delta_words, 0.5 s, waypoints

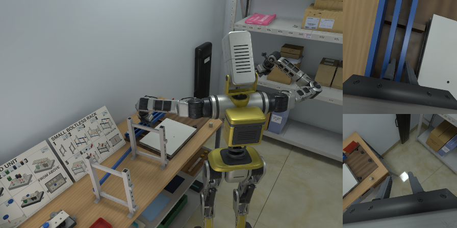R 566 764 1588, -23 84 50, 91 0 42, 44. L -198 1103 1522, 20 94 28, 83 -1 -56, 23. Base. Camera 1943, -2 55 83, 100 3 0

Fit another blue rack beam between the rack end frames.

R right 0 L up 1 tipaway 0 close 23 B500500500
